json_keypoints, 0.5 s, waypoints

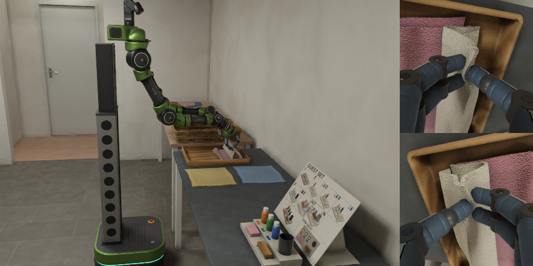R 702 -90 906, 27 0 -96, -96 9 -27, 0, tips 0 -2 142, 12 13 145, -12 13 145. L 702 109 910, 27 0 -96, 96 9 27, 0, tips 0 9 146, 12 -8 146, -12 -8 147. Base. Camera 81 -2200 1632, 17 95 -28, 98 -17 3
{"right": {"points": [668.8, -91.0, 1021.7, 711.3, -91.3, 909.0, 692.1, -89.6, 903.5], "thumb": [0.0, -2.1, 141.7], "index": [11.5, 12.8, 145.1], "middle": [-11.5, 12.7, 145.0]}, "left": {"points": [669.1, 108.6, 1025.4, 711.5, 109.8, 912.8, 692.4, 108.1, 907.3], "thumb": [0.0, 8.7, 145.6], "index": [11.5, -8.3, 145.9], "middle": [-11.5, -7.7, 146.7]}, "base": [0.0, 0.0, 0.000]}

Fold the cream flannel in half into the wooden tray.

{"right": {"points": [660.2, -91.1, 1015.2, 702.7, -91.3, 902.6, 683.5, -89.6, 897.1], "thumb": [0.0, 10.9, 134.5], "index": [11.5, 0.0, 140.0], "middle": [-11.5, 1.9, 140.4]}, "left": {"points": [661.7, 108.5, 1019.0, 702.5, 109.7, 905.7, 683.3, 107.9, 900.6], "thumb": [0.0, -13.4, 133.3], "index": [11.5, 7.6, 138.5], "middle": [-11.5, 9.6, 138.4]}, "base": [0.1, -0.1, 0.000]}
